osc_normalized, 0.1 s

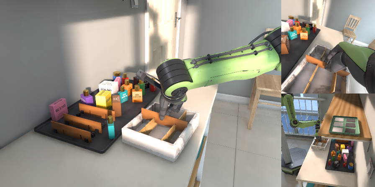R 310 -518 853, 19 -23 -95, -68 -73 4, 0, tips 15 41 124, 24 54 125, 6 54 125, -10 43 56. Base. Camera 489 30 1189, -17 -89 -41, -98 19 -1

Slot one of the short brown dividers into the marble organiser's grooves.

[-0.003, -0.003, -0.014, 0.000, 0.000, 0.000, 1.00, 0.000, 0.000, 0.000, 0.000, 0.000, 0.000, 0.000, 0.000, 0.000, 0.000, 0.000, 0.000, 0.000, 0.000, 0.000]
